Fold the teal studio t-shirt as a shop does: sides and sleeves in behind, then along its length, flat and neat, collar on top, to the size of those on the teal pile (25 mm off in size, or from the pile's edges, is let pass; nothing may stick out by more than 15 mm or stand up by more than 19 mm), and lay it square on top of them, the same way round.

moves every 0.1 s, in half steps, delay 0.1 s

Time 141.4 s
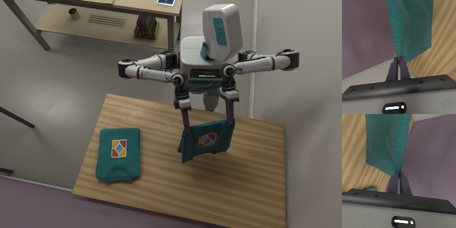C566 R519747333515567428513426434008e442721413 L574747344514567427487574566008e639701410

B448500499
B456500500
B468500500
B484500500
B497500498
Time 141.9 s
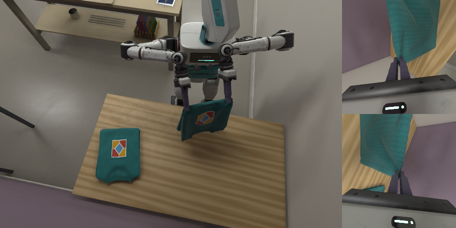C566 R519746363515567427513426435008e442721439 L575746374514566427487575565008e639701436

B502500494
B502500487
B501500480
R499498502498500499500 B501500474
R498500499 B500500468
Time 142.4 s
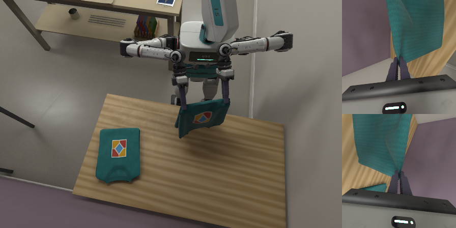C566 R514746365512567427511426434008e440721444 L570746373511567426490574566008e637701433

L498500499 B500500462
B501500456
R499500502 B502500451
L498500499 B502500446
B502500441
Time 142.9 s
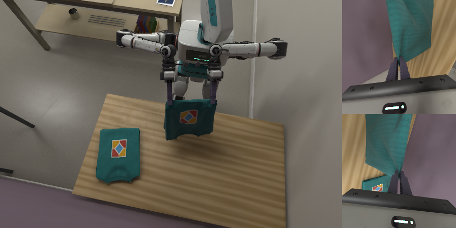C566 R495746372500567425500425433008e434721462 L551746372500567426500574567007e626701420

R499498502 B502500437
R499498502500502500500 B502500433
B502500429
B502499426
B502499424
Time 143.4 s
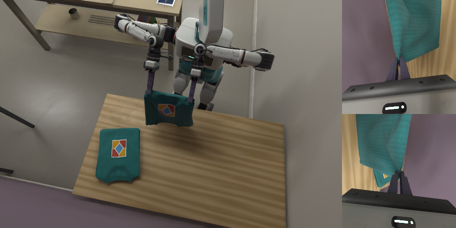C566 R469746387483567427485425435008e429721492 L524746374484567427515574565007e605700404

R497500501 B503500421
B503500419
B502500418
L499498502 B502500418
B503500417
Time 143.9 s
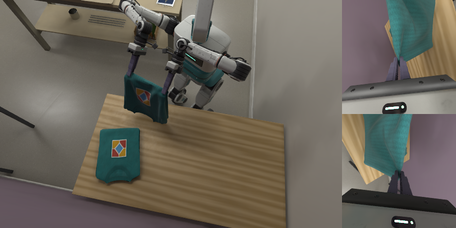C566 R440746416462567436466425443008e434721529 L489746388463567436534574558007e575700391

B503500417
B503500418
B502500420
B502500422
B502499424
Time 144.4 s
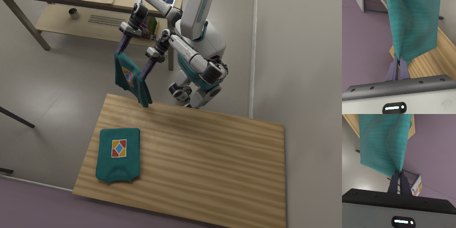C566 R420746459442567453448425458008e451721563 L456746416443567452552574542007e541700389

B503499426
B503500430
B502500434
B502500437
B502500442
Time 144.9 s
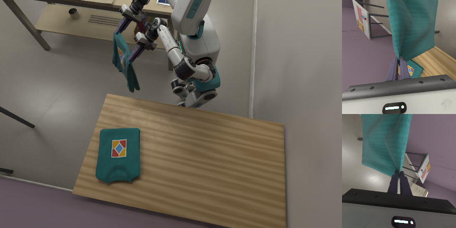C566 R415746497432567470439425474008e474721588 L438746445432567470561574527007e512700395

R500500500 L500500500 B501500447
B501500452
B501500457
R501500498 L501500498 B501500463
R499500497 B501500469
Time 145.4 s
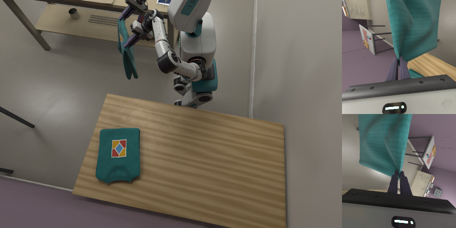C566 R418746522427567483435425486008e494721601 L431746466427567483565575515007e493700405

B501500475
B501500482
B501500488
R499500497 L501500498 B500500494
B503500499
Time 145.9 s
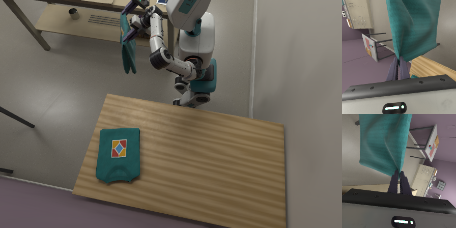C566 R421746535426567491434425492008e503721606 L428746479426567491566575508007e486700410

B511500501
B521500500
B531500500
B541500500
B548500500
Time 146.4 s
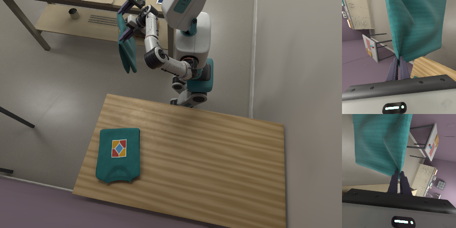C566 R413746536426567491434425493008e495721606 L420746480426567491566575508007e477701411

B554500500
R499500502500498500500 B560500500
B564500500
B566500500
B566500500
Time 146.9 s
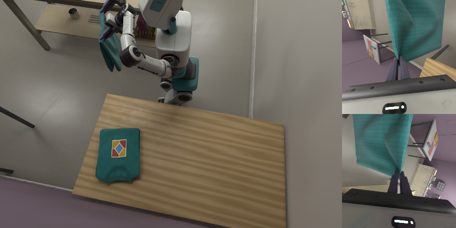C566 R382746539426567491434425492008e464721610 L389746483426567491566575508007e446701414

B565500500
B563500500
B559500500
B554500500
B547500500
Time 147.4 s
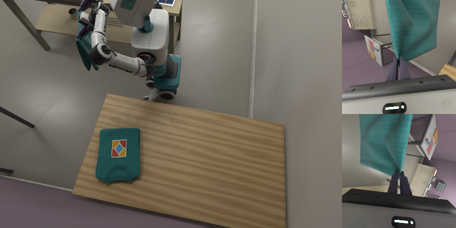C566 R346746542426567491434426492008e429721613 L353746486426567491566574508007e411701417

B539500500
L503498499 B531500500
B522500500
B512500500
B503500502
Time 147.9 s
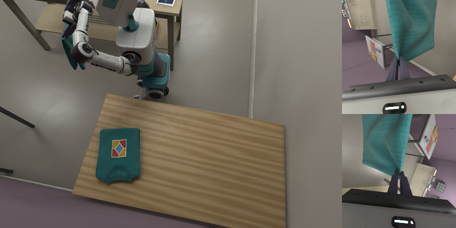C566 R327746544426567491434426492008e408721615 L334746488426567491566574508007e390701419

B500500508
B501500516
B504500526
R496502498 B505500535
R499500497 L499500497 B506500543
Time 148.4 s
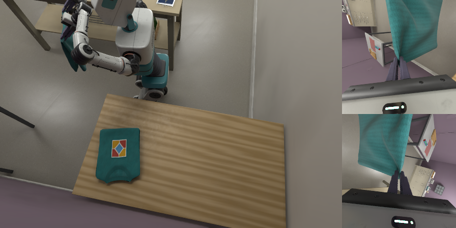C566 R323746538426567487434425489008e402721613 L332746482426567488566575511007e393701416

B507500550
B507501557
R499500497 B508501563
B509500568
L501500498500498500500 B509500572
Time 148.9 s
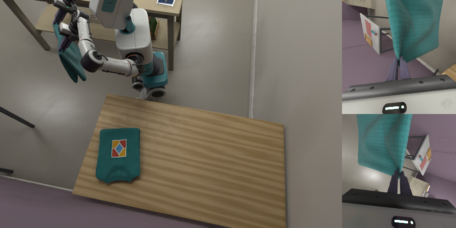C566 R314746510431567473438425476008e376721600 L334746458431567473562574524007e407701405

B509501576
B510501578
B510501579
B510501579
L502498501 B509501579
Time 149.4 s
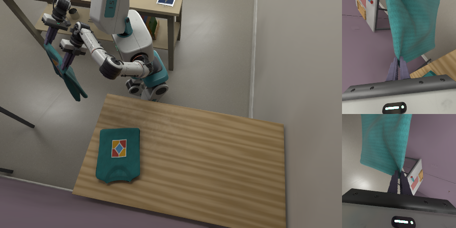C566 R311746473440567456446425460008e344721572 L345746428440567456554574540007e431701396

B509500577
B509500573
B509501569
B508501564
B507500558
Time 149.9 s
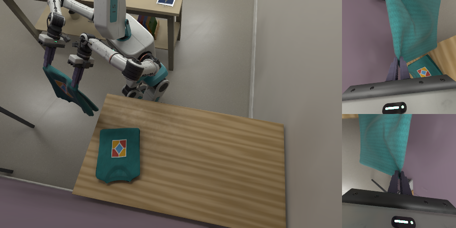C566 R321746429457567439462426445007e323721538 L367746397458567439538574555007e457701394

B506500552
B506500544
R499500502 L499500502 B505500536
L497500501 B503500528
B502500519
